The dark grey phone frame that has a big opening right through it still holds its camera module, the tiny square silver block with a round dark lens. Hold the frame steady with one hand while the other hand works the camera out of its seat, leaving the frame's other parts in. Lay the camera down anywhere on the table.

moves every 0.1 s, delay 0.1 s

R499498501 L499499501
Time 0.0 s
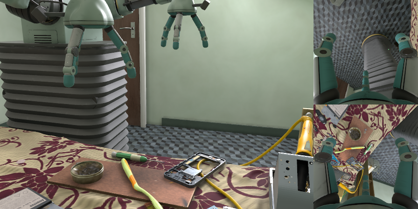C515 R466521392500600500529500596142t500418647i571541647m429541647e397445386 L519510479500600500471500404142t500582647i571459647m429459647e519458549

Lt500502499i502499499m498499499
Lt500510495i509495495m491495495
Lt500519488i517490489m483490489
Lt500523483i521488484m479488484
Lt500519485i517490486m483490486
Lt500511490
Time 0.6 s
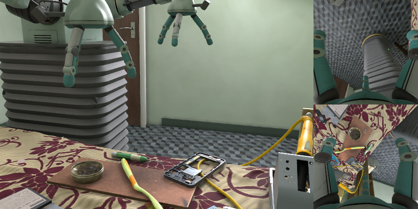C515 R466521392500600500529500596142t500418647i571541647m429541647e397445386 L519510479500600500471500404142t500605631i590448633m410448633e519458549

Lt500504496i505497495m495497495
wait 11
L499499502
L499500502
Re502502501 L499503502e500505499
L499505501e499507498
L500508501e499510498
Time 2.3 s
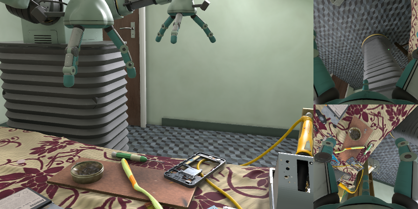C515 R466521392500600500529500596142t500418647i571541647m429541647e397446386 L519511479500600500471500404142t500609627i594445629m406445629e519459549

Re501506503 L500510501e499512498
Re501506503 L499512501e500515498
Re501507504 L499515502e500518498
R499497502e501508504 L499517502e500520498
Re501510505 L499519502e500521498
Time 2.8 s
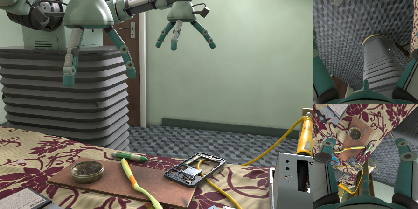C515 R466521392500600500529500596142t500418647i571541647m429541647e396448387 L519516479500600500471500404142t500609627i594445629m406445629e519463549

Re501511505 L499521501e499523498
Re501512506 L499522501e499525498
Re501512507 L499524501e499526498
Re501513508 L499525501e499528498
Re501513508 L499527501e499529498
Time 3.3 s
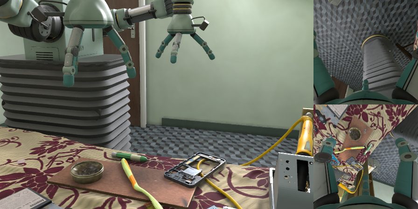C515 R466521392500600500529500596142t500418647i571541647m429541647e395452389 L519525479500600500471500404142t500609627i594445629m406445629e519473549

Re502513508 L499528501e500530498
Re502513508 L500529501e500530499
Re502512509 L500530501e500531499
Re503513509 L500530502e500531499
Re503513510 L499530502e500531499
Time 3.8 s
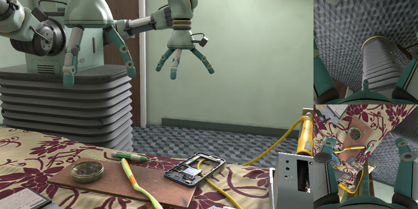C515 R466521392500600500529500596142t500418647i571541647m429541647e395458392 L519537479500600500471500404142t500609627i594445629m406445629e519484549

Re503513510 L499529501e500531499
Re504513510 L499529501e500531498
Re504513510 L499528501e500530498
Re504513510 L499527501e500529499
Re505513510 L499525501e500527499
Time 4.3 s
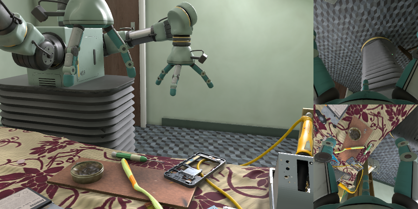C515 R466521392500600500529500596142t500418647i571541647m429541647e395464397 L519551479500600500471500404142t500609627i594445629m406445629e519499549

Re505513510 L500524501e500527499
Re505513511 L500523501e499526499
R500499501e506513511 L500522501e499526499
Re506513511 L499521501e499524498
Re506512510 L499518501e499522499
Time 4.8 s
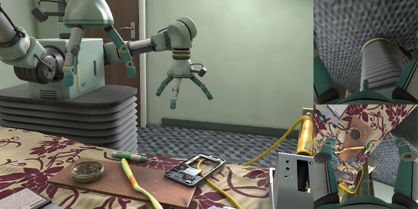C515 R466521392500600500529500596142t500418647i571541647m429541647e396469402 L519561479500600500471500404142t500609627i594445629m406445629e519509549

Re505510509 L499516501e499519499
R499499501e505509507 L499514501e499516499
Re505507506 L499512501e500514499
L499510501e500512499
L499507501
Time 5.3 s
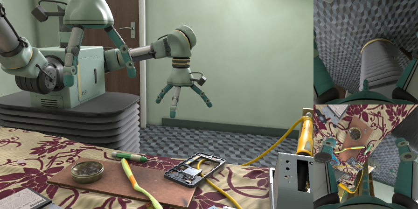C515 R466521392500600500529500596142t500418647i571541647m429541647e397472404 L519566479500600500471500404142t500609627i594445629m406445629e519514549

Re503503502 L499505501e500507499
hold
hold
L500499501
hold
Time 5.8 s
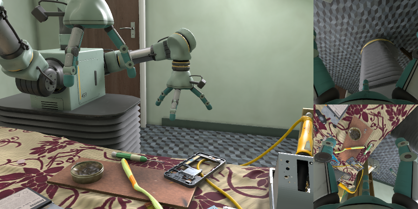C515 R466521392500600500529500596142t500418647i571541647m429541647e397473406 L519568479500600500471500404142t500609627i594445629m406445629e519517549

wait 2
R504501500500498500500t500508500i493496500m507496500 L498495492496503499500
R508503498499496500500t500512500i490494500m510494500 L496490483492506497500
R514506496499494500500t500511500i490494500m510494500 L493484471487510496500
R519508494499493500500t500509499i491495499m509495499 L492480464484513494500
R522509493499492500500t500506500i491495500m509495500 L490477460482515493500
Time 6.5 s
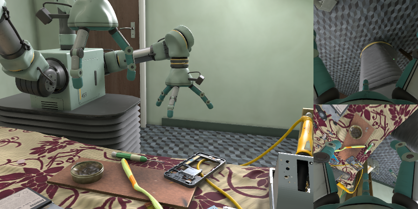C515 R469522390500600500524501597121t500431647i559534647m441534647e401473405 L518564471503599489462491408142t500609627i594445629m406445629e518516547

R525511491499492499500t500505500i491495500m509495500 L489475459481515493500
R526512491499492499500t500505500i490494500m510494500 L489475459481515493500
R526512491499492499500t500507500i490494500m510494500 L489475460481515493500
R526512491499491500500t500508500i490494500m510494500 L489475460480515493500
R526512491499491500500t500508500i490494500m510494500 L489475461479515493500
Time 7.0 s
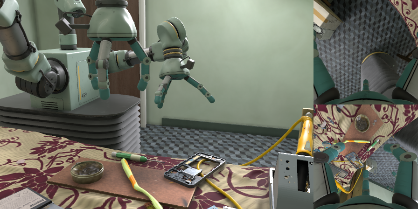C515 R480527386500600499513501599093t500441647i545526647m455526647e411475404 L514555453508593463442474423142t500609627i594446629m406445629e517517543

R526513491499491500500t500508500i490494496m510494496 L489475462479514494500e500519491
R525513492499492499500t500508500i490494492m510494492 L489475463479513494500
R525514492499492499500t500509500i490494488m510494488 L490475463478512495500
R525514492499492499500t500510498i490494489m510494489 L492476464477512495500
R525514491499492500500t500512493i490495493m510495493 L493477464477511495500
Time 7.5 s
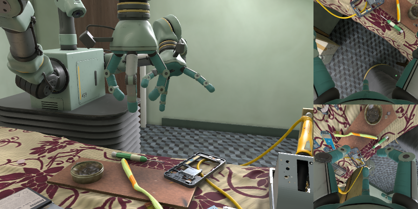C515 R491533382501600498501502600060t500454646i529517636m471517636e422478404 L510545437505577436427459445142t500609627i594446629m406445629e517524539

R525515491499492500500t500512489i490495497m510495497 L494478465476510495500
R524515491499492500500t500512488i491495499m509495499 L495479465476509496500
R524516492499491499500t500511492i489494500m511494500 L496481466475508496500
R523516493499491499500t500508496i491494500m509494500 L497482467475507497500
R523517493499491499500t500506499i495497500m505497500 L499483467475506497500
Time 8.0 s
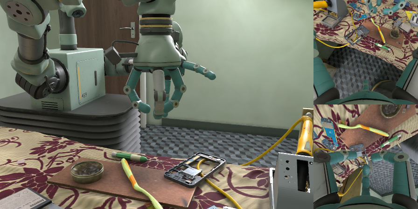C515 R500539379501600497490503599030t500471633i517510633m483510633e431482404 L508537423500555416419450468142t500609627i594446629m406445629e516533536

R522518492499492500500t500505499i496498499m504498499 L500485467474505497500
R522519493499492500500t500505500 L500487467474504497500
R521520493499492500500t500507500e526522500 L501491468474502498500
R520521493499492499500t500506500i499499500e524523498 L501493468474501498500
R518522494498492499500t500506500 L502496467474500498500
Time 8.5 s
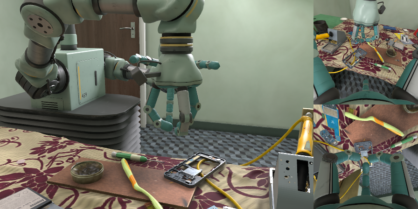C515 R510548375501600496477504597016t500480633i512507632m488507632e443490404 L508531407495519402416446493142t500609627i594446629m406445629e510552527

R516524495499492499500t500505500 L502499466473498498500
R513524496499491500500t500501500m501499500 L502504465474496498500
R510523497499491500500t500503498i495497497m505497497 L501508466474495498500e469526473
R507520498499492500500t500502500i501500500m500499500 L500511469478493498500e475512476
R504516499499494499500t500503499i497498498m503498498 L499513473482492498500e488491481
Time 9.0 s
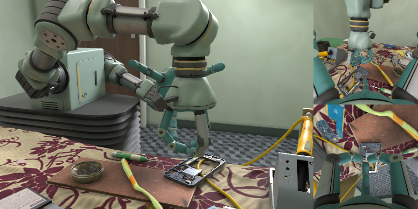C515 R515558373502600495467505594009t500485632i510506632m490506631e448495404 L509531394498488401415448508142t500609627i594446629m406445629e501563518

R502512500499495499500t500501501i502501501m497501501 L500512479485492498500e494480486
R501509501499496500500m498501501 L500511485488493498500e494482487
R500507501499497500500 L499508491491495498500e492489488
hold
R499500502500499500500
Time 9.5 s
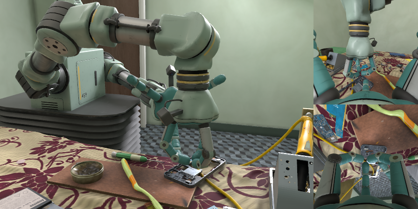C515 R517563372502600494461507592010t500486633i511506632m489506632e449498403 L510536386507470405413452509142t500609627i594446629m406445629e496560512

hold
R499498502
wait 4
R498497502
hold
R498497502
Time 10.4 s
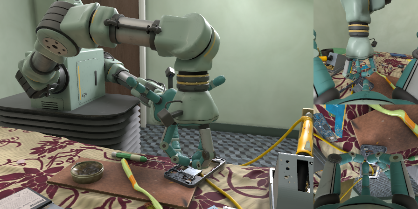C515 R516563373502600494461506592010t500486633i511506632m489506632e449498403 L510537385507469405413452509142t500609627i594446629m406445629e496559511

hold
hold
R499500502 L498500503
R499503502 L497503504
R499506502 L497505505
R499508502 L497507505
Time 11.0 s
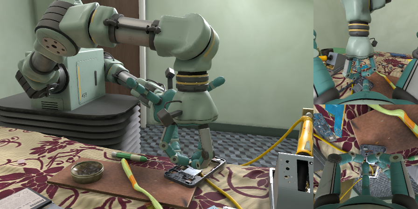C515 R516564373502600494461506592010t500486633i511506632m489506632e449498402 L509538386507469405413452509142t500609627i594446629m406445629e496561511

R499509502 L497508504
R499510502 L497508504
R499509502 L498508504
R499507501 L498506504
R499505501 L499505503
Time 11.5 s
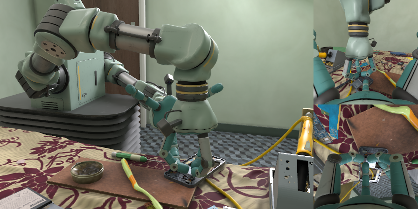C515 R516568373502600494461506592010t500486633i511506632m489506632e449500401 L509542387507469405413452509142t500609627i594446629m406446630e495563512

R499503501 L498503503
L499502502m497499498
R499500501 L499501502m496498496
Lm495497495
Lm494496494
Lm493496493
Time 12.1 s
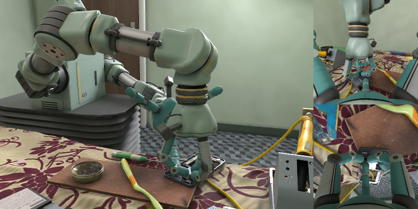C515 R516569373502600494461506592010t500486633i511506632m489506632e449500401 L509542387507469405412453509142t500609627i594446629m408447632e496563513

Lm492495492
R499499501 Lm491495492
R499500501 Lm491495491
R499501501 Lm490495490
R499501501 Lm490495489
R499501502 Lm490494488
R499501502 Lm489494488
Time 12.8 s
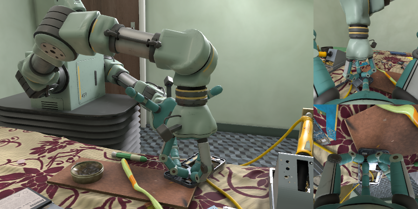C515 R516570373502600494461506592010t500486633i511506632m489506632e449501401 L509542387507468405412453509142t500609627i594446629m407447632e495563512

R499502501 Lm489493487
Lm488494487
R499502501 Lm489494486
R500502501 Lm488494485
R499503501
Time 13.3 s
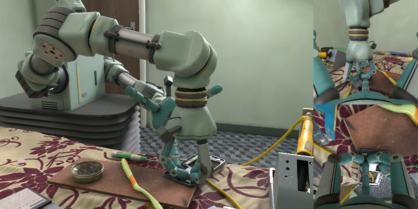C515 R516570373503600494461506592010t500487632i511506632m489506632e449501401 L509542387507467406412453510142t500609627i594446629m407446632e495563512

R499498501 L499498502500500500500m488493483
R499498501t500499502 Lm488493483
Rt500498502 L499499501m488493482
Rt500498502 Lm488494482
Lm489494482
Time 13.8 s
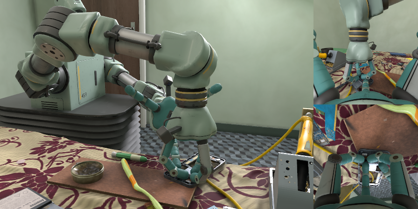C515 R516570373503600494461506592010t500487632i511506632m489506632e449501401 L509541387507466406412453510142t500609627i594446629m405445629e495563512

Rt500498502 Lm490495482
Rt500504501i496498501m504498501 Lm490495483
Lm490495483
Rt500505500i496498500m504498500 Lm490495483
Rt500501499i498499499m501499499 Lm490495483
